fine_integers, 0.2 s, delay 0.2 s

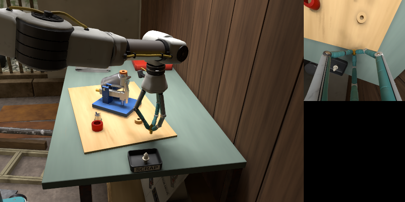R 661 -193 61, 0 0 -100, 98 -18 0, 10, tips 0 -12 199, 9 5 199, -9 5 199. Camera 403 -923 562, 29 84 -46, 95 -30 5
66147,-19284,6127,-24086,-20128,-20,954,0,-1219,19853,935,511,19908,-927,527,19888

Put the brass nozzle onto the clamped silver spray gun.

65561,-16979,16655,-24077,-20124,4,0,0,-761,19738,218,103,19644,-211,109,19653
